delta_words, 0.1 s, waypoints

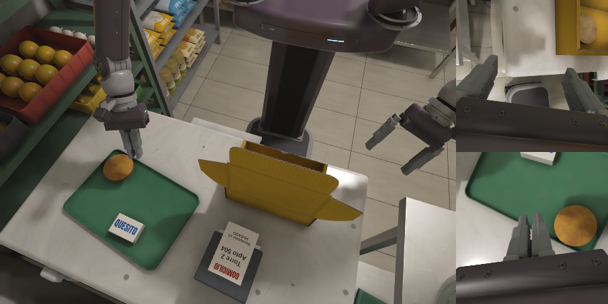R -257 577 325, 4 83 -56, -100 0 -7, 8. L 373 555 293, -49 80 -34, -81 -28 51, 94. Base. Camera 682, -2 87 49, 100 3 0

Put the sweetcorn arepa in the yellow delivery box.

R left 1 tipaway 0 close 3 L right 0 tipaway 0 B501501500
